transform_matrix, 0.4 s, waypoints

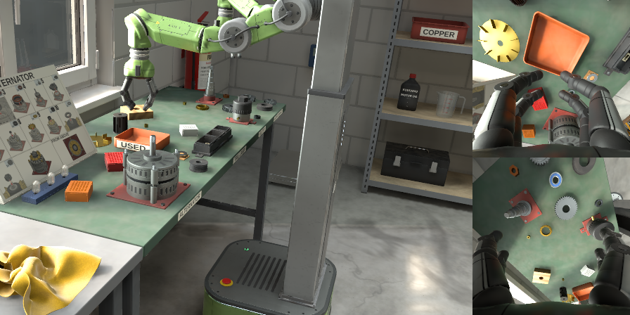R 397 -412 242, 0 0 -100, -87 49 0, 126, tips 19 -83 141, 18 82 142, -18 83 142, -18 -83 141. L 457 219 154, 0 1 -100, -94 -35 0, 26, tips 19 21 147, 18 -21 147, -18 -21 147, -18 21 147. Base. Camera -297 1672 614, 26 -90 -36, -95 -30 8
right matrix: -0.487 -0.873 0.003 0.397 -0.873 0.487 0.002 -0.412 -0.003 -0.002 -1.000 0.242; gripper: 0.126; thumb: 0.019 -0.083 0.141; index: 0.018 0.082 0.142; middle: -0.018 0.083 0.142; ring: -0.018 -0.083 0.141
left matrix: 0.348 -0.938 -0.003 0.457 -0.938 -0.348 0.009 0.219 -0.010 -0.001 -1.000 0.154; gripper: 0.026; thumb: 0.019 0.021 0.147; index: 0.018 -0.021 0.147; middle: -0.018 -0.021 0.147; ring: -0.018 0.021 0.147
base: 0.000 0.000 0.000

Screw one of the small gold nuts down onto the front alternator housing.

right matrix: -0.487 -0.873 0.003 0.398 -0.873 0.487 0.002 -0.413 -0.003 -0.002 -1.000 0.241; index: 0.018 0.083 0.142; ring: -0.018 -0.084 0.141
left matrix: 0.666 -0.746 -0.003 0.503 -0.746 -0.666 0.000 0.078 -0.002 0.002 -1.000 0.092; ring: -0.018 0.022 0.147
